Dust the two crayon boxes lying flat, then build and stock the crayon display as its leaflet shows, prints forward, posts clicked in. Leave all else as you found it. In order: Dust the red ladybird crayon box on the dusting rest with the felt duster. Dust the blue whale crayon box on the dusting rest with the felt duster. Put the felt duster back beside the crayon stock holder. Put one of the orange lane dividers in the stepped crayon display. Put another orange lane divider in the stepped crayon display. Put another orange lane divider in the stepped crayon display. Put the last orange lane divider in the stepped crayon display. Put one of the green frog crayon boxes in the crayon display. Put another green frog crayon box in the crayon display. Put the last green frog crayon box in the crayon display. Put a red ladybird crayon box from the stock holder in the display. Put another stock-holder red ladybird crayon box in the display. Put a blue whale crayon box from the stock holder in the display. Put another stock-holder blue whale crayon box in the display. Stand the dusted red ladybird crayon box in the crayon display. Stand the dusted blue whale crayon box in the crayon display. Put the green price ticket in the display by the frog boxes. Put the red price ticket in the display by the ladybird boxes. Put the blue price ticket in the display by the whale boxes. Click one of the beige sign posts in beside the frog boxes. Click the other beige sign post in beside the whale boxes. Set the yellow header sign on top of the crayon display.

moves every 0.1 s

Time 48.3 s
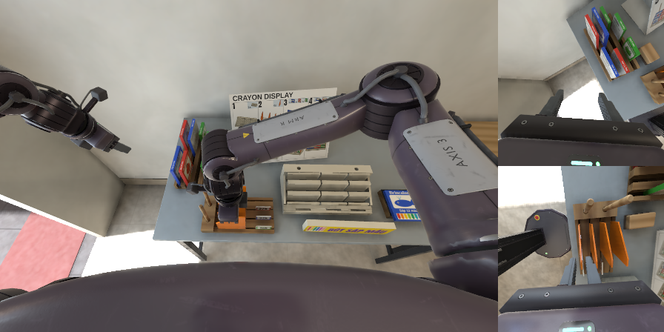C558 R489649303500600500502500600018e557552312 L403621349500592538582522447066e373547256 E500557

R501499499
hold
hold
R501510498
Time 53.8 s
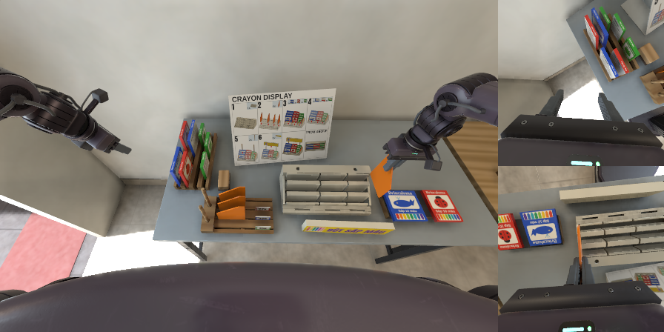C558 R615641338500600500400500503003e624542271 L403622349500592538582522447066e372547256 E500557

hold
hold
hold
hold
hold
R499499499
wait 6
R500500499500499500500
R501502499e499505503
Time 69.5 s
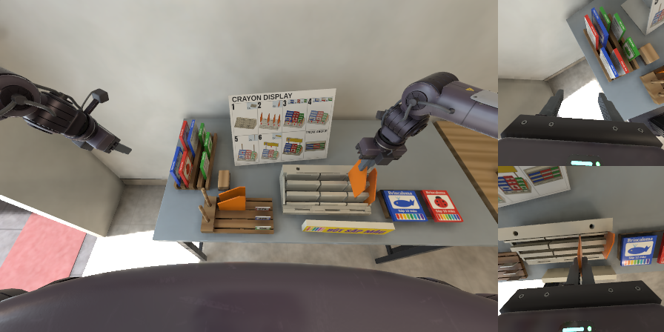C558 R595642339500600500600500498003e623548275 L403622349500592538582522447066e372547256 E500557

hold
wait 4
R500501499499500500500
R500502500
R500503500
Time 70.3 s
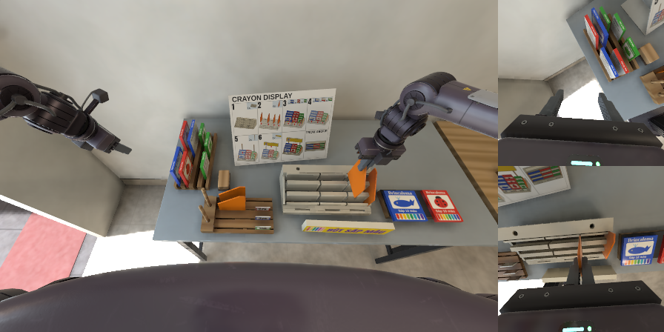C558 R594642339500600499600500498003e622548276 L403622349500592538582522447066e372547256 E500557

R500504500
R500504499
R500504498
R500503499
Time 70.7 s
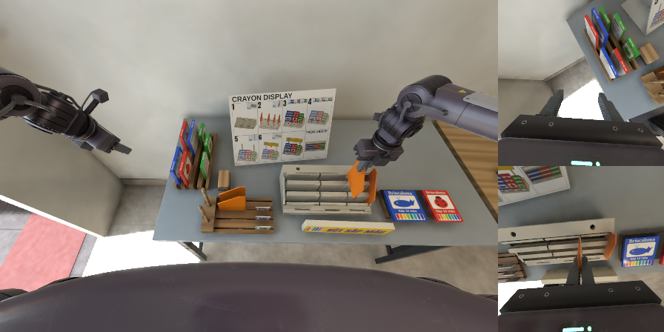C558 R594645339500600499600500498003e622549276 L403622349500592538582522447066e372547256 E500557

hold
hold
hold
R500510498
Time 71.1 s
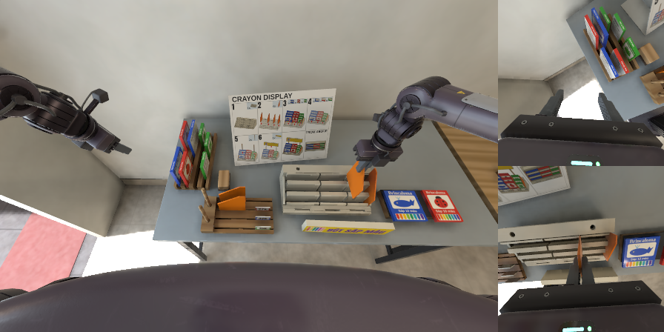C558 R594646340500600500600500498003e622549276 L403622349500592538582522447066e372547256 E500557

R500520499
R500524499
R500524500
R500524500e493507510
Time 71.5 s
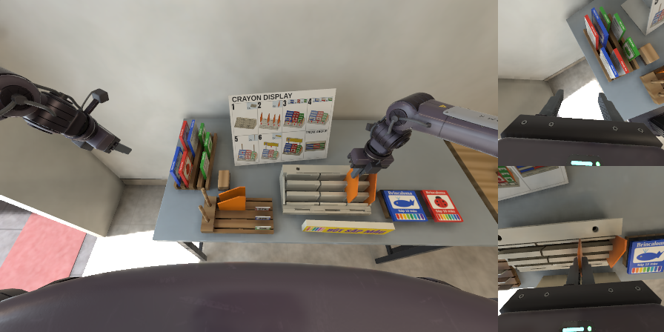C558 R594657340500600499600500498003e620553279 L403622349500592538582522447066e372547256 E500557

R500521499
R500517499
R500513498
R500511499
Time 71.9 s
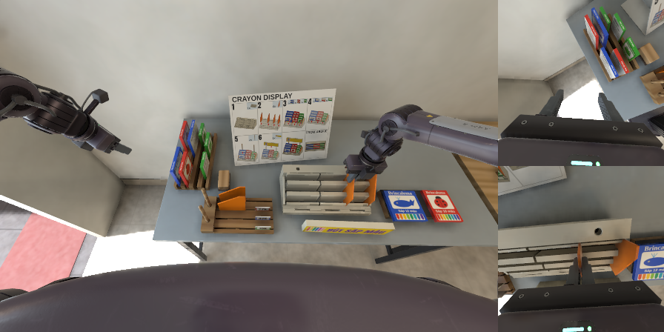C558 R594664340500600499600500498003e618556281 L403622349500592538582522447066e372547256 E500557

R500510499
R500505499
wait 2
R501500498500500500515
hold
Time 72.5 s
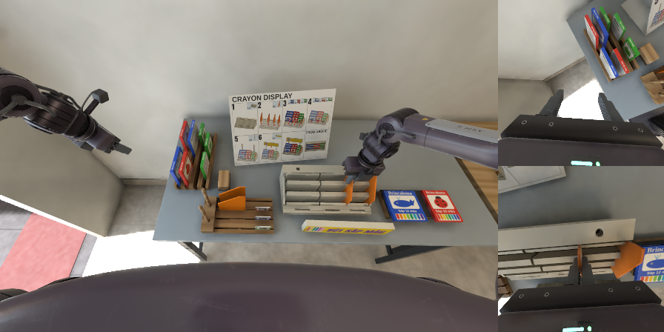C558 R594666340500600499600500498003e618557282 L403622349500592538582522447066e372547256 E500557

hold
R500500499
hold
hold
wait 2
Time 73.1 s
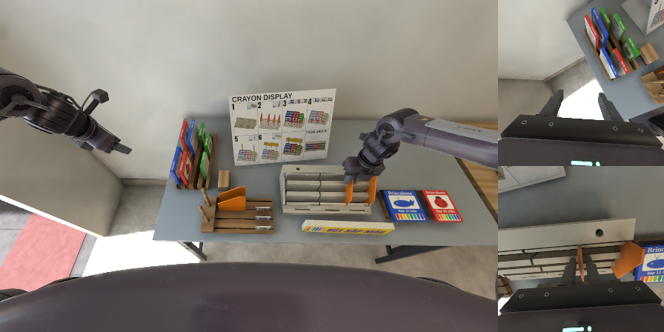C558 R594667340500600499600500498018e618557282 L403622349500592538582522447066e372547256 E500557

R500486499
R499473499
R495469498500498500500
R487472496500494500500
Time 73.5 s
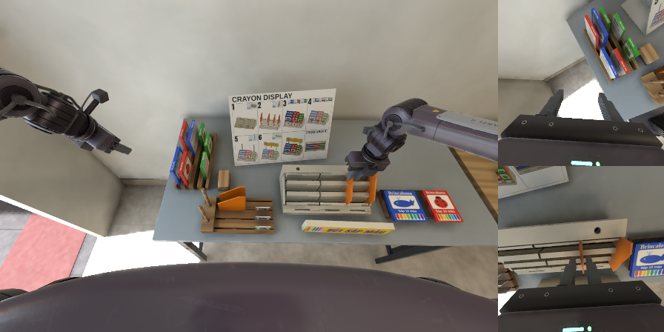C558 R593658340500600499600500500018e619554279 L403622349500592538582522447066e372547256 E500557

R468482493500486500500e495491508
R449492491500478500500e487495519
R441497489500474500500e482499524
R439498488500474500500e478500526
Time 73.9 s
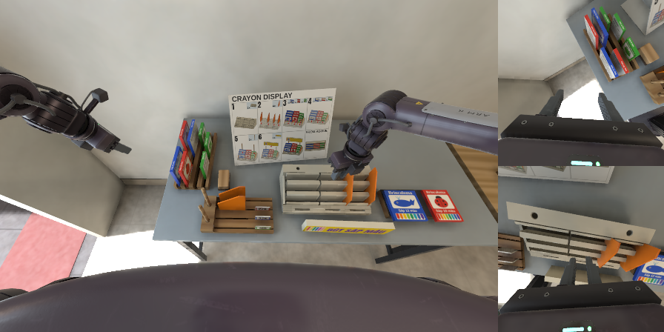C558 R574652336500600500596500529018e616551285 L403622349500592538582522447066e372547256 E500557

R438498487500474500500e474501528
R439498487500474500500e469501530
R440497487500474500500
R439496488500473501500
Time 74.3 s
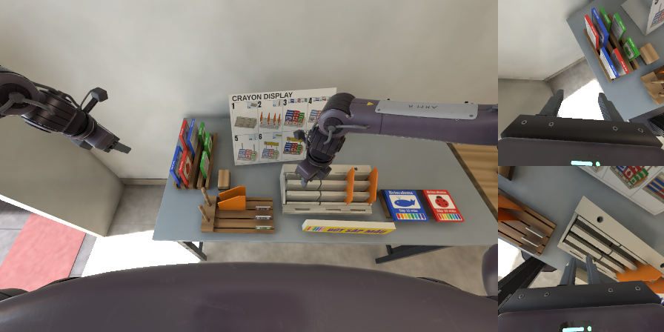C558 R550651332501600500580499561018e603550297 L403621349500592538582522447066e372547255 E500557

R439497487500473501500
R440498487500474501500e453501525
R440498488500474500500e449500522
R440497488500474500500e445500519
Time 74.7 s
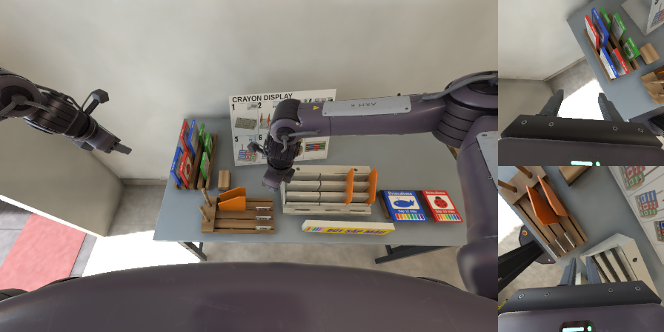C558 R519652326501600500544500590018e583552308 L403623349500592538582522447066e373547256 E500557

R441498488500475501500e446499514
R445497489500476501500
R455497491500480501500
R467498492500485501500
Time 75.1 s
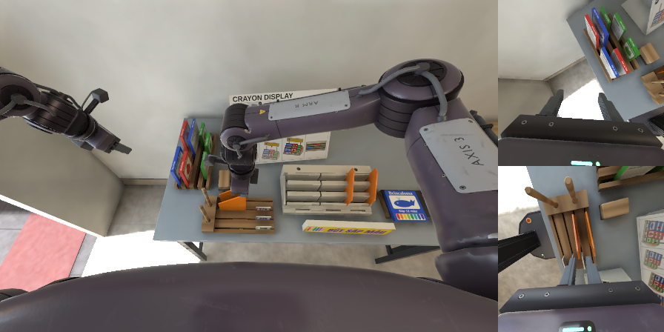C558 R495650322501600499509501600018e562551312 L403622349500592538582522447066e373547256 E500557

R483499495500492501500
R495499498
hold
R502499499501500500500
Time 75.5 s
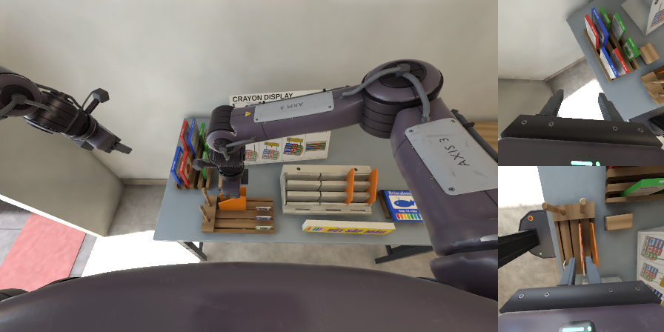C558 R490650321500600499502501600018e557551312 L403622349500592538582522447066e373547256 E500557

hold
hold
hold
hold
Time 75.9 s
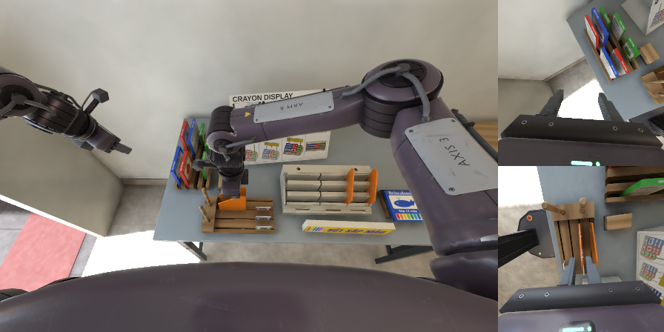C558 R490650321500600500502500600018e557551312 L403622349500592538582522447066e373547256 E500557

R502500499
hold
hold
R502499499
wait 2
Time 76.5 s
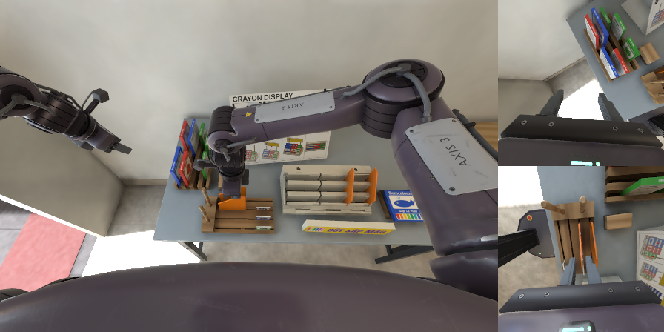C558 R490650321500600500502500600018e558551312 L403622349500592538582522447066e373547256 E500557

R501510499
R501520499499500500500
R501522499
R500519499
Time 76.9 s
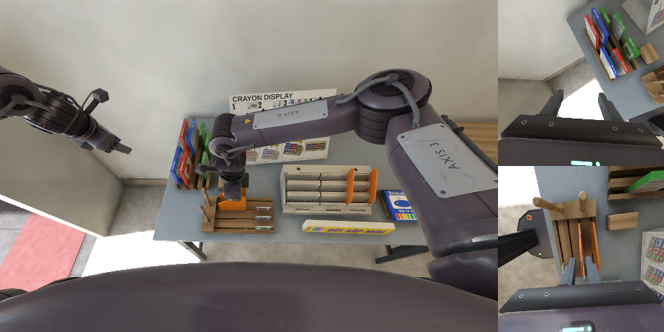C558 R490657321500600499502501600018e556555312 L403622349500592538582522447066e373547256 E500557

R501518498
R501518498
R501518499
R501517499e495508498
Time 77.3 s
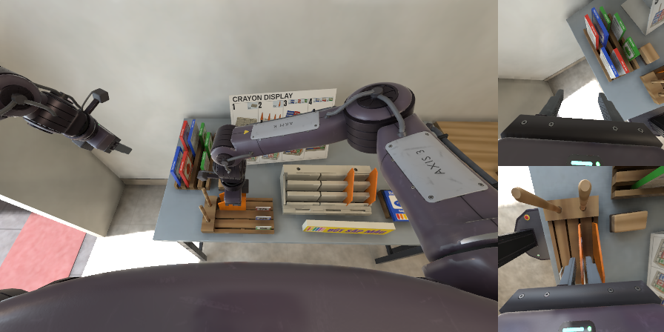C558 R490665321500600499502501600018e554560311 L403622349500592538582522447066e373547256 E500557

R501510499e495504499
hold
hold
R501499499500500501482
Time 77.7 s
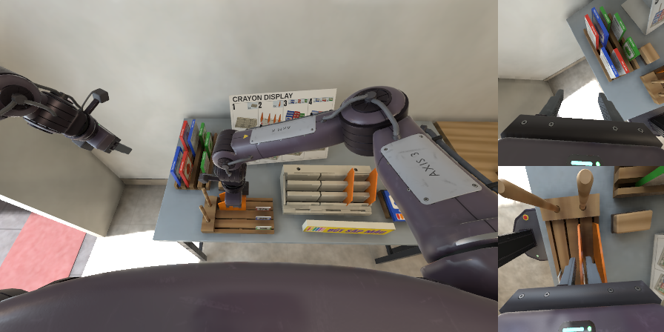C558 R490668321500600499502501600018e554561311 L403622349500592538582522447066e373547256 E500557

hold
hold
hold
hold
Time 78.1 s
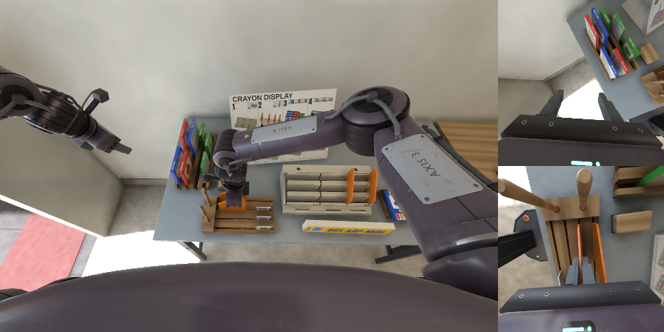C558 R490668321500600499502501600004e554561311 L403622349500592538582522447066e373547256 E500557

hold
hold
hold
R500482498
R501465498
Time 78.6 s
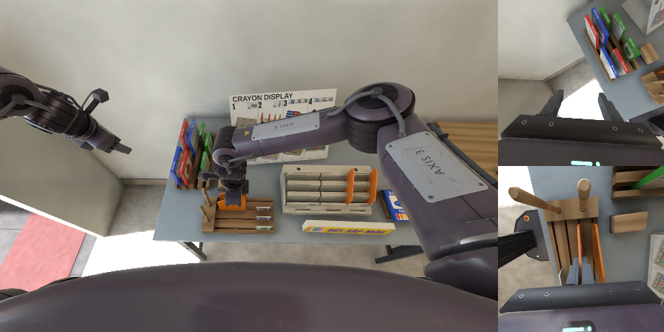C558 R490663321499600499502501600003e555560311 L403622349500592538582522447066e373547255 E500557

R503456499500499500500
R508455501500496500500e511472502
R525463505500486499500
R544475509500476500500
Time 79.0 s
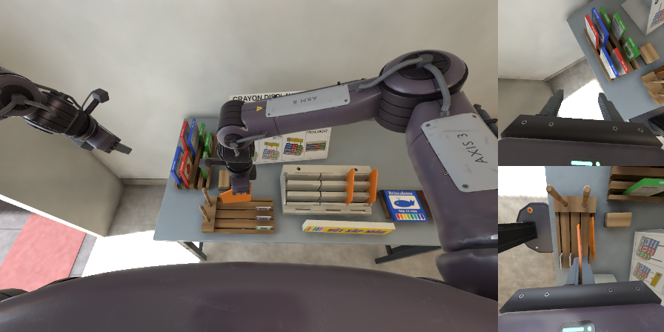C558 R498646323500600500486500599003e563548312 L403622349500592538582522447066e373547256 E500557

R556486513500470500500
R561493514500467500500
R562495513500466500500e542481486
R561495513500465500500e540481483
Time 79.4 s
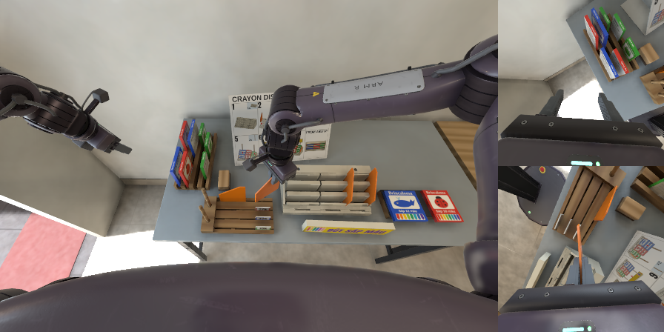C558 R524642329500600500440500580003e583539307 L403622349500592538582522447066e372547255 E500557

R560494513500465500500e537484481
R560495513500466500500e533486480
R557495513500468500500e531493480
R553495512500470500500e529502481
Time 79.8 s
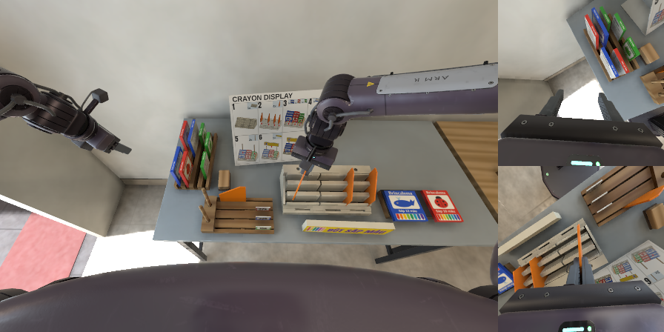C558 R550640335500600499409500541003e599533298 L403622349500592538582522447066e373547256 E500557

R547496510500473500500e525508483
R541497509501476500500e520507485
R534498507501480499500e514506489
R527500505500485499500e509507493
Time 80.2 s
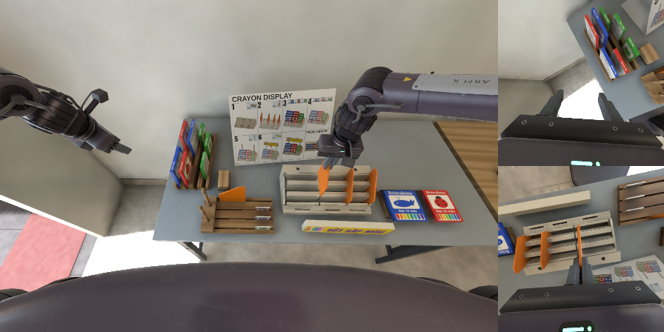C558 R566639339500600500400500508003e609536290 L403622349500592538582522447066e372547256 E500557

R516504503500491500500e505508497
R507507501500496500500e501507501
R503506499e499502502
R501502499
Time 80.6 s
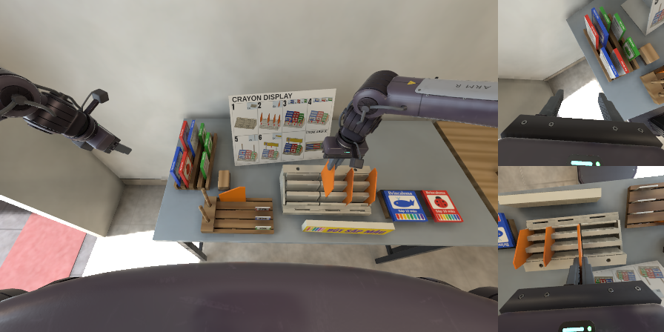C558 R569642340500600499400500502003e611538289 L403622349500592538582522447066e372547255 E500557

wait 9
R500499498
hold
R500499499
hold
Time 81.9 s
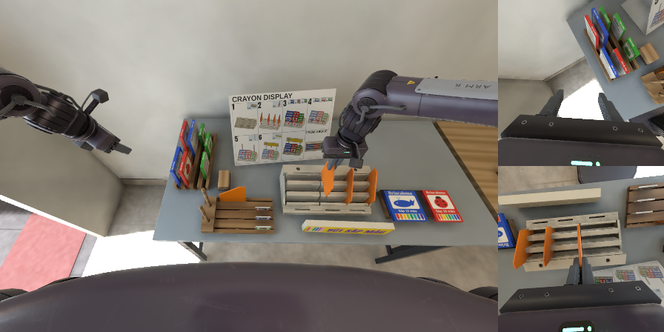C558 R569642340500600499400500502003e611538289 L403622349500592538582522447066e372547256 E500557

hold
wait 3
R500501499
R500503499
R501504499501499501500
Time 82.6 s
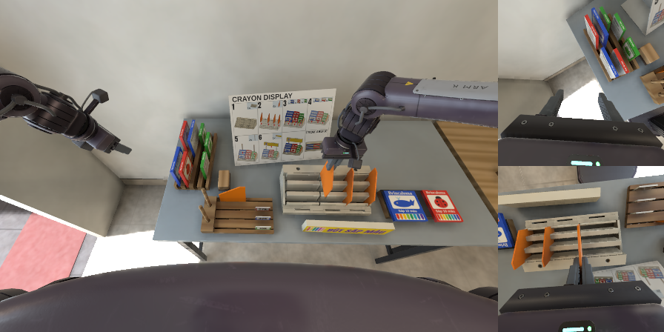C558 R569643340500600500400500502003e611538289 L403622349500592538582522447066e372547256 E500557

R501504499
R501504499500500500500
R501505499
R501500500500500500500
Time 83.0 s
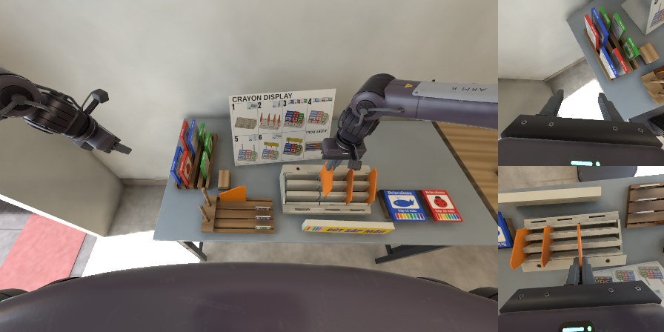C558 R569644341500600501400500501003e611539290 L403622350500592538582522447066e373547256 E500557

hold
hold
R501500498
hold
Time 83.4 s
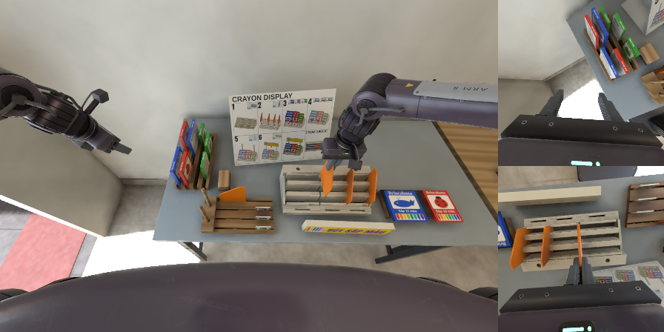C558 R569643340500600501400500501003e611539289 L403622349500592538582522447066e372547256 E500557

hold
R501500498499500500500
hold
hold
hold
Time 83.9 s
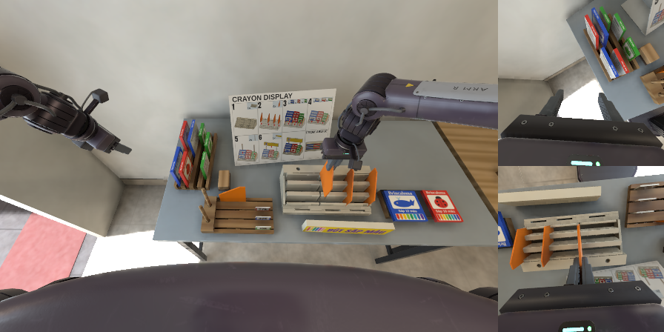C558 R569643340500600500400500501003e611539289 L403622349500592538582522447066e372547256 E500557

R500501498
hold
R501501498
R502502498
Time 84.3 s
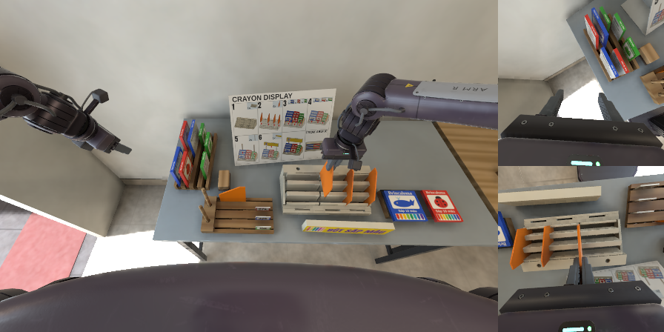C558 R569643340500600501400500501003e611539289 L403622349500592538582522447066e372547256 E500557

R503502498
hold
R501503498
R500504498
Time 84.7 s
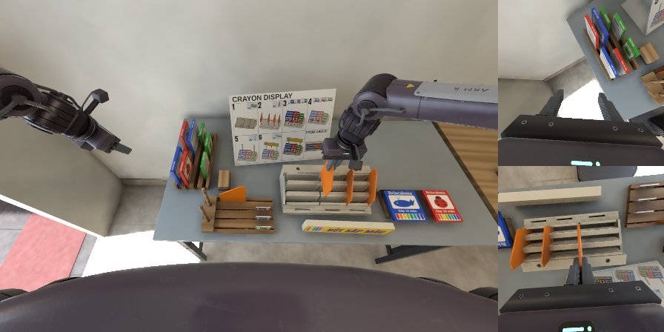C558 R569644341500600501400500501003e611539289 L403622349500592538582522447066e372547256 E500557

R501500499500500500500
hold
R501500499499500500500
hold
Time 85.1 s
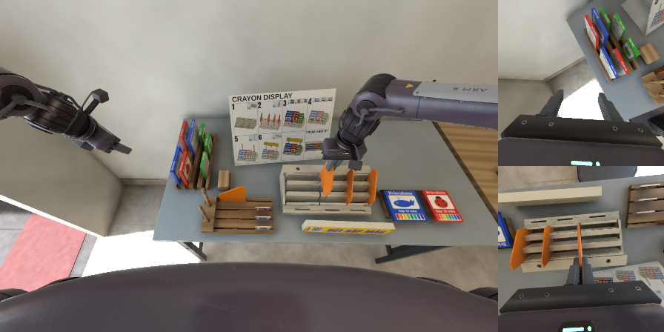C558 R569644340500600500400500501003e611539289 L403622349500592538582522447066e372547255 E500557

hold
hold
R501498499
R501496499
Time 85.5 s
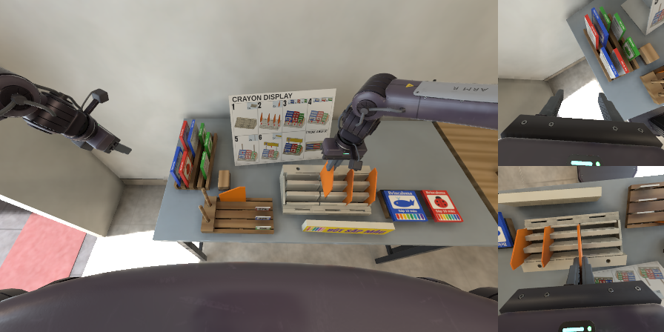C558 R569643340500600500400500501003e611539289 L403622349500592538582522447066e372547256 E500557

R501494499
R501495499
hold
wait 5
R500500499
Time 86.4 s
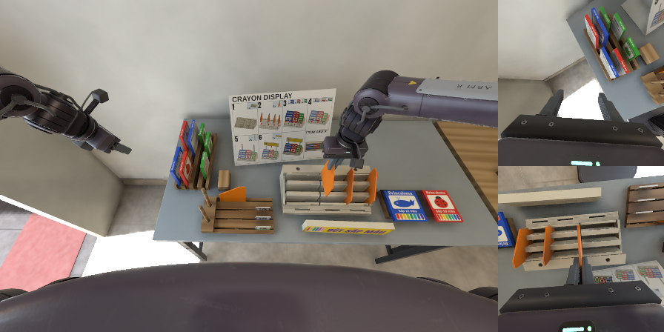C558 R569642340500600500400500501003e611538289 L403622349500592538582522447066e372547256 E500557

R500501499
R501502499499501500500
R501502499
R501502499
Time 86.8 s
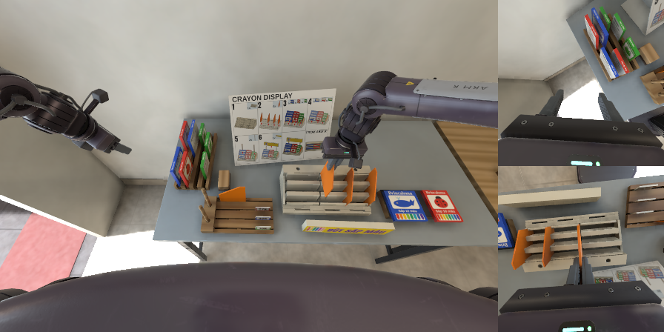C558 R569643340500600499400500502003e611539289 L403622349500592538582522447066e372547256 E500557

R501502499
R500501498
R499501498
R499501499
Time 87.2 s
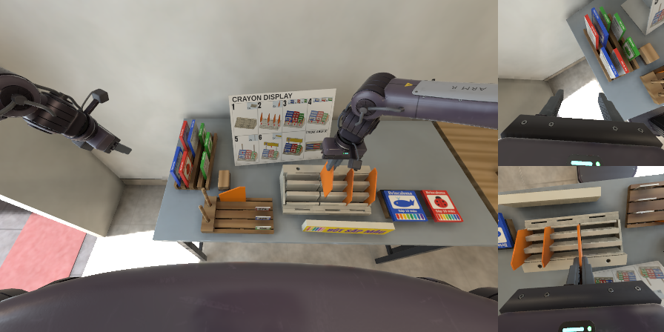C558 R569643340500600500400500502003e611539290 L403622349500592538582522447066e372547256 E500557

R499501499
R500501499
R500501499
R501501498
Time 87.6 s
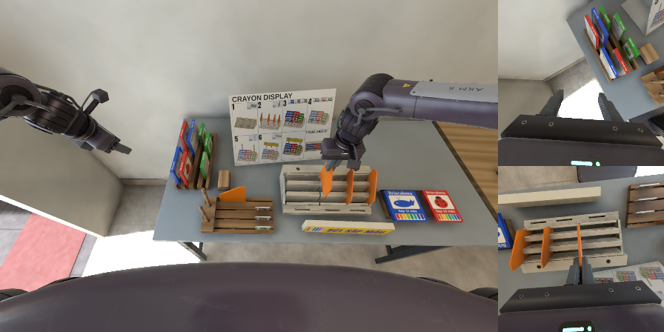C558 R569644340500600499400500502003e610539290 L403622349500592538582522447066e372547255 E500557

R501502498
hold
R501500499
hold
hold
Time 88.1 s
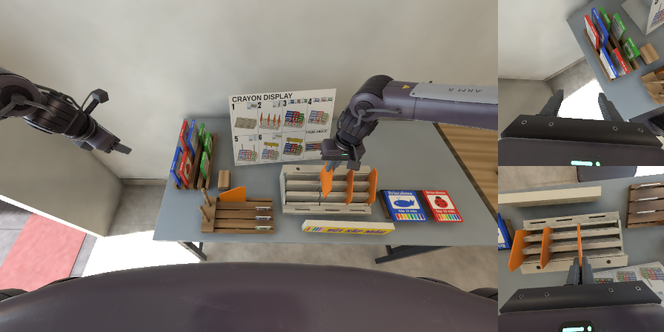C558 R569645340500600499400500502003e610540290 L403622349500592538582522447066e372547256 E500557

R501510499
R501520499
R501525499
R501525499
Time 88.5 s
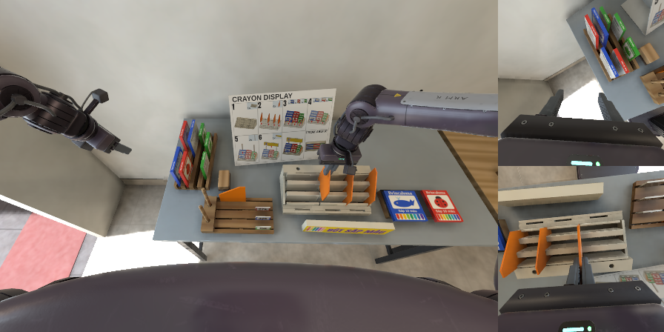C558 R569652340500600499400500502003e609543292 L403622349500592538582522447066e372547256 E500557

R501523500501500500500
R500521499
R500517499
R501513499
